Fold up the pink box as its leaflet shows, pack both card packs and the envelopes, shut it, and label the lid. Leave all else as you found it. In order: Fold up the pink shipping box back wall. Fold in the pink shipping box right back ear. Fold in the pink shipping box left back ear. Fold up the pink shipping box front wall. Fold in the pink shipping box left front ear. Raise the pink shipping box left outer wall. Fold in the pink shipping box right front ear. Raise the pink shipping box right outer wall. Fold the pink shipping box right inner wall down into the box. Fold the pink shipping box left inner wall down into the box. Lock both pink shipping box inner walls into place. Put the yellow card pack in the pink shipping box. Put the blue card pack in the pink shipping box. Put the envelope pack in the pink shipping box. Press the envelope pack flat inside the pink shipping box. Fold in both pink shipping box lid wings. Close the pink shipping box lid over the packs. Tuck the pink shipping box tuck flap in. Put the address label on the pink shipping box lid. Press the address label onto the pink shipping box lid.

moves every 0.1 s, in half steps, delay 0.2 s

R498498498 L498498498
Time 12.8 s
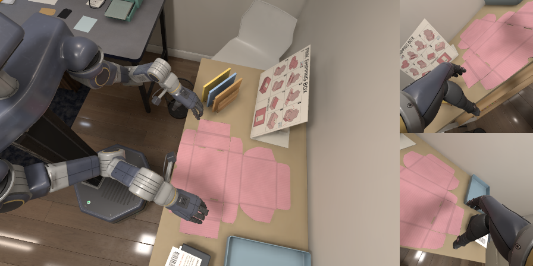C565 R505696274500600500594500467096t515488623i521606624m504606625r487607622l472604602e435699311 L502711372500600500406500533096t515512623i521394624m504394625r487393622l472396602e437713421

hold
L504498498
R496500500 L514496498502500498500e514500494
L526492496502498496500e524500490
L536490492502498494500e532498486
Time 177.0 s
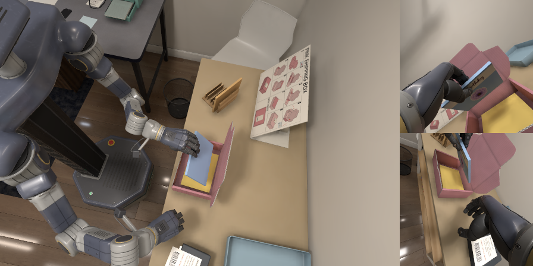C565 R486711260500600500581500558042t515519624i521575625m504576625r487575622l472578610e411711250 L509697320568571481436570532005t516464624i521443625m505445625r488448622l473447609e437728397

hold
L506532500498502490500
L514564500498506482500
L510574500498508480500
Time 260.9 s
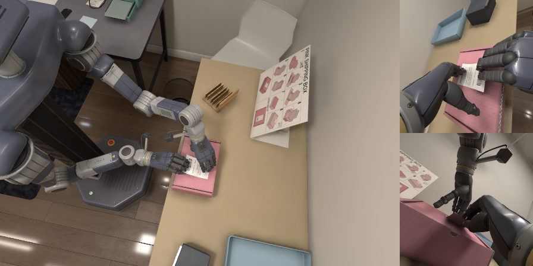C565 R502720316586547482546412490000t515542624i521553625m504553626r488550621l472549609e373732302 L516722323499599511452490587096t515512623i521396625m504393625r487393622l472395602e458711382

hold
Lm501501502
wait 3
L496518504
hold
hold
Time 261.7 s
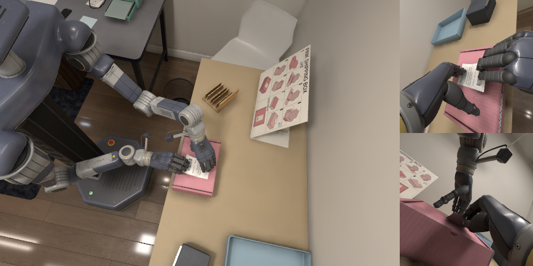C565 R502720316586547482546412490000t515542624i521553625m504553626r488550621l472549609e373732302 L516722323499599510453490587096t515512623i521396625m504393625r487393622l472395602e458711382

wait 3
Lm500501501
hold
Rt500505498i500496499m500497498
Rt500501500i500499500m500499500
Rt500499500i500501500m500501500r500501500l500501500
Rt500498500i500503500m500503500r500503500l500503500
Rt500496500i500504500m500504500r500505500l500504500
Rt500493500i500506500m500507500r500509500l500508500
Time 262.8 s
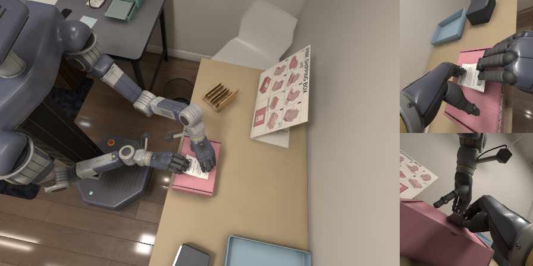C565 R502720316586547482546412490000t515541625i521554625m503554626r488550621l472550609e373732302 L516722323499599511453490588096t515512623i521396625m504393625r487393622l472395602e458711382

Rt500489500i500507500m500508500r500511500l500514500
Rt500490499i500506500l500511500
Rt500492499l500507500
Rt499496499
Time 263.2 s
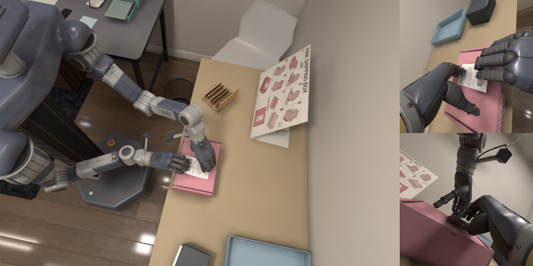C565 R502720316586547482546412490015t515531625i521561625m503562626r488561621l472562609e373732302 L516722323499599511453490588096t515512623i521396625m504394625r487393622l472395602e458711382

Rr500501500
Rt499500500
Rt499501500
Rt499502500
Rt499503500
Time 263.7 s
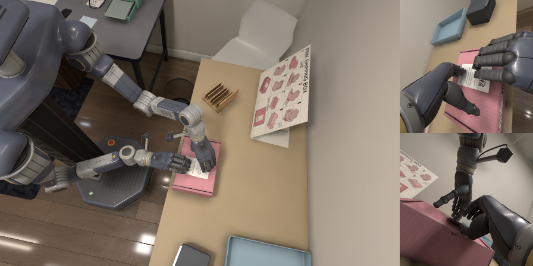C565 R502720316586547482546412490023t515526624i521563625m503564626r488564621l472566609e373732302 L516722323499599511453490588096t515512623i521396625m504394625r487393622l472395602e458711382

hold
Rt500502500
hold
Rt500502501
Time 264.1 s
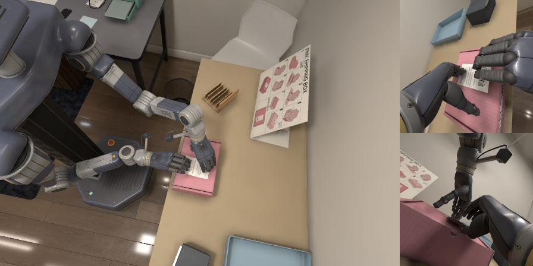C565 R502720316586547482546412490020t515529624i521563625m503564626r488564621l472566609e373732302 L516722323499599511453490588096t515512623i521396625m504393625r487393622l472395602e458711382

hold
hold
hold
R498500500
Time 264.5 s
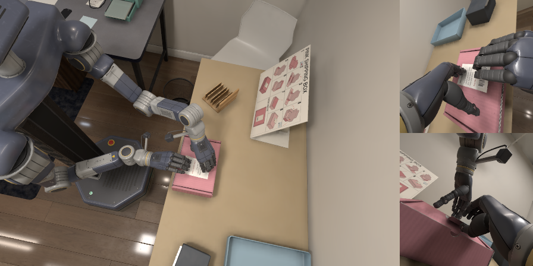C565 R502720316586547482546412490018t515531625i521563625m503564626r488564621l472566609e373732302 L516722323499599511453490588096t515512623i521396625m504393625r487393622l472395602e458711382

R484500502 Lm501502501
R468498506t500500499
R462496509t500499499e456486527
R464498506e460486521
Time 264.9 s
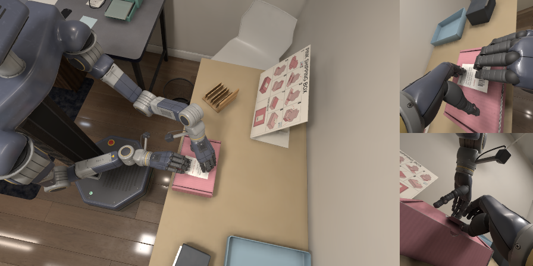C565 R500720317586547482546412490018t515531625i521563625m503564626r488564621l472566609e369731304 L516722323499599511453490588096t515512623i521396625m504394625r487393622l472395602e458711382

R478500504t500499500e476492508
Re494498502
hold
hold
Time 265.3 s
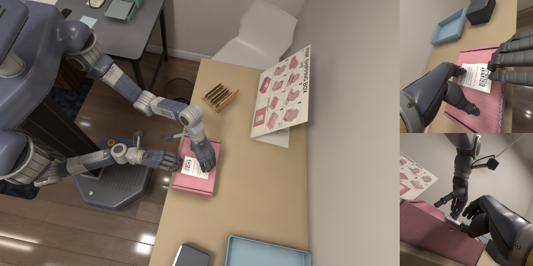C565 R494720318586547482546412490019t515530624i521563625m503564626r488564621l472566609e363729307 L516722323499599511452490587096t515512623i521396625m504393625r487393622l472395602e458711382

Lm500502502
hold
hold
R500500500
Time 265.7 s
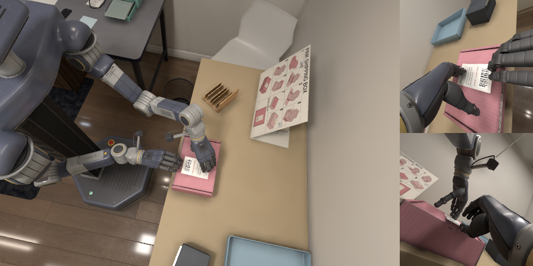C565 R494720318586547482546412490019t515530624i521563625m503564626r488564621l472566609e363729307 L516722323499599511453490587096t515512623i521396625m504394625r487393622l472395602e458711382

hold
hold
R500500500
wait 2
Lm501502502
hold
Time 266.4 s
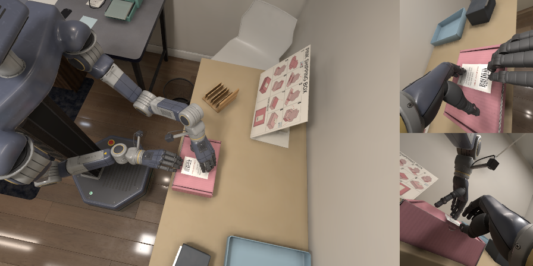C565 R494720318586547482546412490019t515530624i521563625m503564626r488564621l472566609e363729307 L516722323499599511453490588096t515512623i521396625m504394625r487393622l472395602e458711382

hold
hold
hold
hold
hold
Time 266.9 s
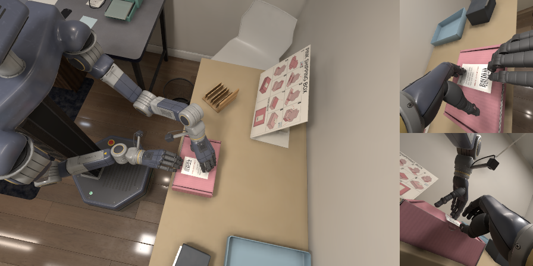C565 R494720318586547482546412490019t515530624i521563625m503564626r488564621l472566609e363729307 L516722323499599510453490588096t515512623i521396625m504394626r487393622l472395602e458711382

Lm500501502
hold
hold
hold
hold
hold
Lm500501501
hold
hold
hold
Lm500501500
hold
hold
hold
hold
Lm501502502
hold
hold
hold
hold
Lm500502502
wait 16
Lm501501502
hold
hold
hold
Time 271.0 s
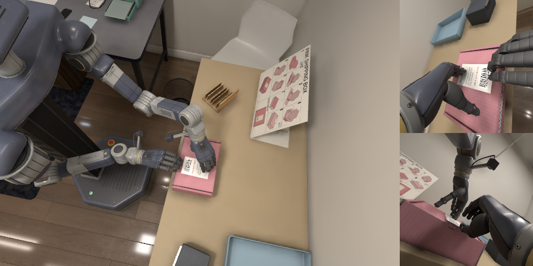C565 R494720318586547482546412490019t515530624i521563625m503564626r488564621l472566609e363729307 L516722323499599511453490588096t515512623i521396625m504394625r487393622l472395602e458711382

hold
hold
hold
hold
hold
hold
Lm500502501
hold
hold
hold
Lm500501501
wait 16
Lm501502502
hold
Re504504486
Re508506474
Re510506472
Re508504474
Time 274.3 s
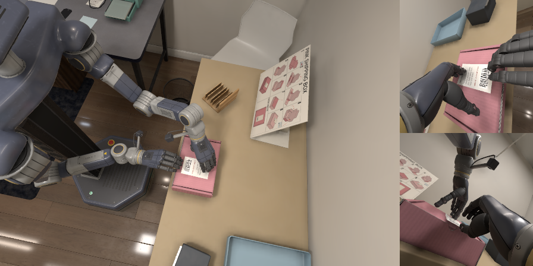C565 R494720318586547482546412490019t515530624i521563625m503564626r488564621l472566609e364729304 L516722323499599510453490588096t515512623i521396625m504393625r487393622l472395602e458711382

Re508504478
Re508504478
R498492500500500504500
R492472498502500514500 Lm500501501
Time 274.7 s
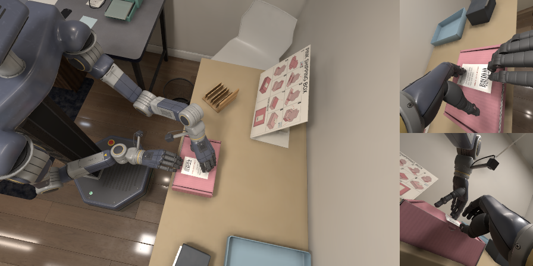C565 R494720318586547482546412490019t515530624i521563625m503564626r488564621l472566609e366730299 L516722323499599510453490588096t515512623i521396625m504394625r487393622l472395602e458711382

R486452498506502524500e514504498 L496514504
R484446496506500530500 L496498506
R482454490506498532500 L490486506
R482470470504498528500 L468486508
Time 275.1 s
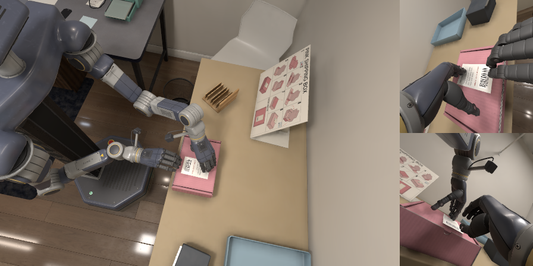C565 R492713318580558483556419487019t515530624i521563625m503564626r488564621l472566609e370731298 L516722323499599511453490587096t515512623i521396625m504393625r487393622l472395602e459711382

R481484454502498522500 L450492511
R481490446502500516500 L462504507m500499499
R483492444504500516500 L486514502
R485492442504500516500 L498518500
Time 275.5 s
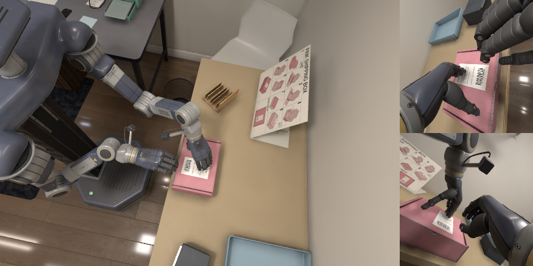C565 R488708310567573486571431485019t515530624i521563625m503564626r488564621l472566609e373732299 L509720325497599513453487587096t515512623i521396625m504395626r487393622l472395602e456713383

R487492442502500516500 L500514502
R487492442502500516500 L500498502
R485492442504500514500 L494484504
R485492444504500514500 L472484506
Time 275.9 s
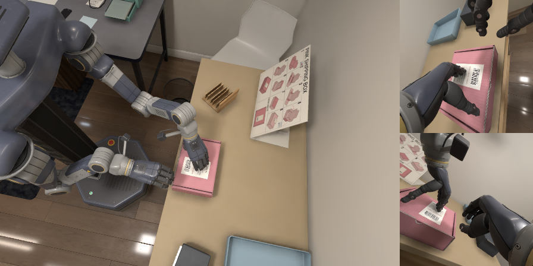C565 R485706297558580488579441483019t515530624i521563625m503564626r488564621l472566609e377733299 L508722325498599513453488587096t515512623i521396625m504394625r487393622l472395602e455714383

R485492450502500514500 L452494511
R488492472 L464508508
R494496492500500502500 L486514504
L498518500
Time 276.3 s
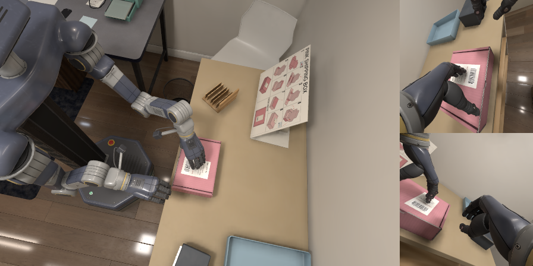C565 R482705286550586490584449482019t515530624i521563625m503564626r488564621l472566609e384733297 L502720326497599514453486587096t515512623i521396625m504393625r487393622l472395602e453716384

L500512500
L500496502
L494482504
L470484506
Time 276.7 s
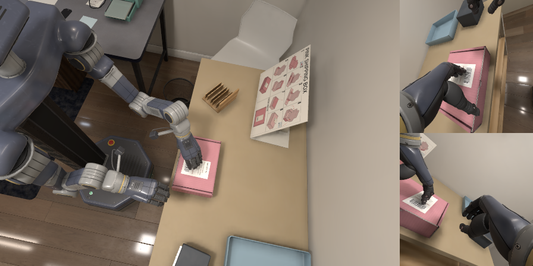C565 R481704285549586490585450482019t515530624i521563625m503564626r488564621l472566609e384733297 L502722326497599513453487587096t515512623i521396625m504394625r487393622l472395602e452717384

L452496511
L464508508
R498500502 L488514504
L500518500
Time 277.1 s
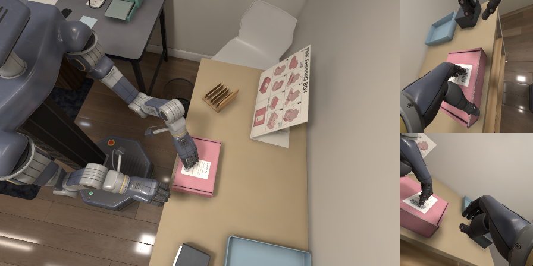C565 R481705285549586490585450482019t515530624i521563625m503564626r488564621l472566609e384733297 L495720328497599514453486587096t515512623i521396625m504393625r487393622l472395602e449719385

L500516500
L498514502
hold
hold
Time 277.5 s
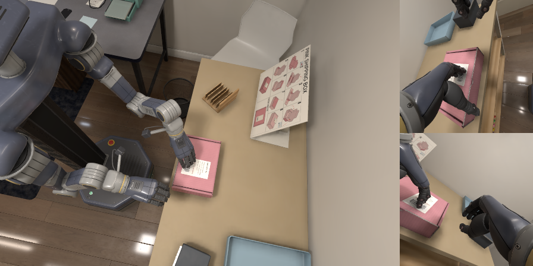C565 R481705286549586490584450482019t515530624i521563625m503564626r488564621l472566609e384733297 L495722327498599512453488587096t515512623i521396625m504395625r487393622l472395602e448720386

hold
Lm499498501
Lm499497501
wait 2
Rt500496500i500504500m501504500r500504500l501505500 L500472504
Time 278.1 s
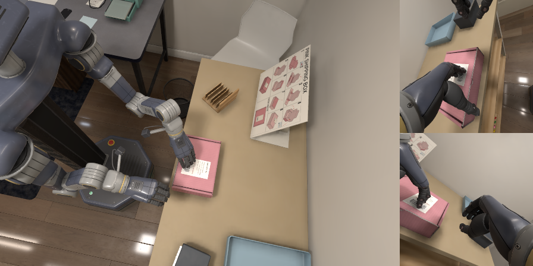C565 R481705286549586490585450482019t515530624i521563625m503564626r488564621l472566609e384733297 L495722328498599512453489587096t515512623i521396625m504395625r487393622l472395602e448720386

Rt500487500i500513500m501512500r500512500l500512500 L500438512502498502500m499496500
Rt500480500i500520500m500519500r500515501l500520500 L505432538496494498500m499500500
Rt500475500i500524500m500524500r500520501l499522498 L507450568490490494500m500501500
Ri500517500r500517500l500515497 L509470586484488490500m501502500
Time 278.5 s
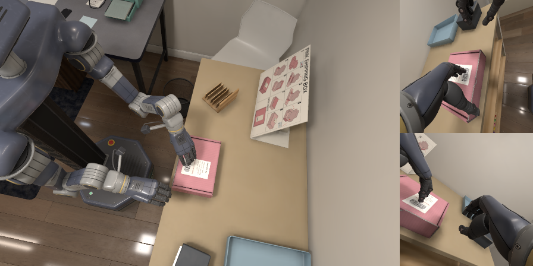C565 R482705285549586490585450482043t515518624i521576626m504576626r488575622l472579610e384733297 L496713331498599511451489587096t515512623i521396625m503392625r487393621l472395602e452717385

Rr500513499l501507498 L511482594482486490500
Rl501503499 L511488594484486490500
L511488592484488490500
L511488592484488490500
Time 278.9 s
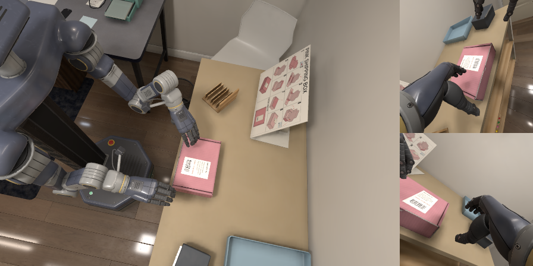C565 R481705286549586490585450482077t515500624i521593626m504593626r488593621l472595607e384733297 L498708350505600498442504582096t515512623i521396625m504393625r487393621l472395602e447722393

L511488592484486490500
L511488592484486490500
L511490584484488490500
L505494552490492494500
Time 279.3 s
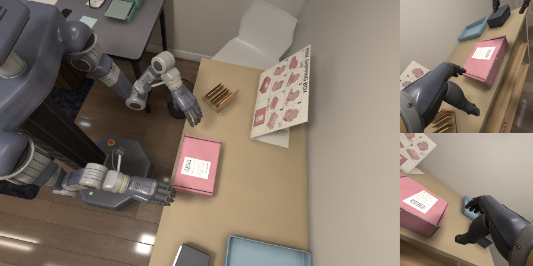C565 R481705286549586490585450482078t515500624i521593626m504593626r488594621l473595607e384733297 L502705370514598486435519574096t515512623i521396625m504393625r487393621l472395602e442725400

L500498518
hold
hold
L498498498
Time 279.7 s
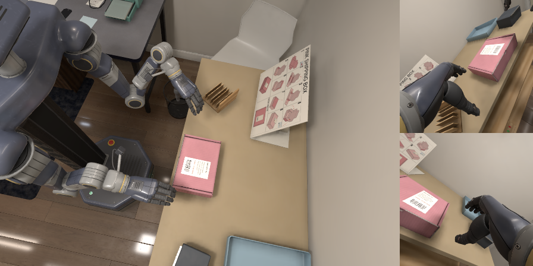C565 R482705286549586490585450482078t515500624i521593626m504593626r488594621l473595607e384733297 L503704377517597482433525571096t515512623i521396625m504393625r487393622l472395602e440726402

hold
hold
L498498498
hold
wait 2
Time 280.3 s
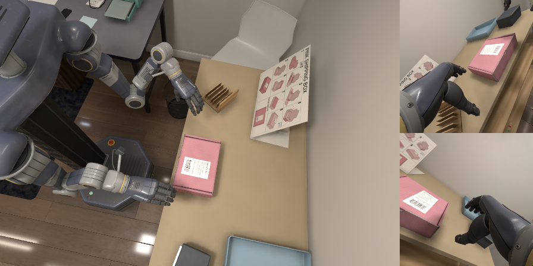C565 R482705286549586490585450482078t515500624i521593626m504593626r488594621l473595607e384733297 L503704377517597482433524571096t515512623i521396625m504393625r487393622l472395602e440726401

hold
hold
hold
hold
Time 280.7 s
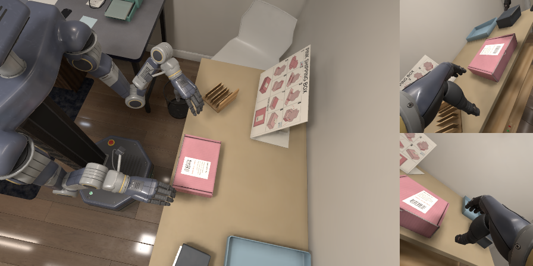C565 R482705286549586490585450482078t515500624i521593626m504593626r488594621l473595607e384733297 L503704376517597482433524571096t515512623i521396625m504393625r487393621l472395602e440726401

hold
hold
hold
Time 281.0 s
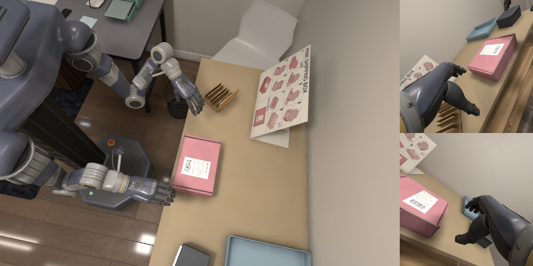C565 R482705286549586490585450482078t515500624i521593626m504593626r488594621l473595607e384733297 L503704376517597482433524571096t515512623i521396625m504393625r487393621l472395602e440726401

hold
hold
hold
hold
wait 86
done
